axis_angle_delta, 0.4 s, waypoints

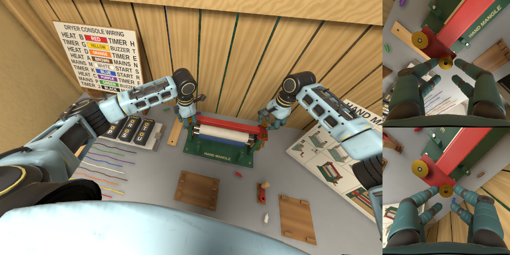R 564 -227 1019, -1 0 -100, 73 68 0, 27, tips 18 -21 131, 19 22 131, -19 16 129, -19 -16 129. L 482 129 1019, 0 0 -100, -73 -68 0, 29, tips 18 22 131, 19 -22 131, -19 -19 131, -19 19 131. Base. Camera 121 17 1549, 53 13 -84, 24 -97 0

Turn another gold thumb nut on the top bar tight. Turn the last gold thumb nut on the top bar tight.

right position: 0.6 1.6 0.0; rotation: 0.01 0.00 1.00 53.4; gripper: 0.8; thumb: 0.0 0.3 -0.1; index: 0.0 -0.5 -0.1; middle: 0.0 0.0 0.1; ring: 0.0 0.0 0.1
left position: -0.6 -1.5 0.0; rotation: -0.01 0.00 1.00 53.6; gripper: 0.9; thumb: 0.0 -0.3 0.0; index: 0.0 0.6 -0.1; middle: 0.0 0.3 -0.1; ring: 0.0 -0.4 0.0
base: 0.0 0.0 0.0
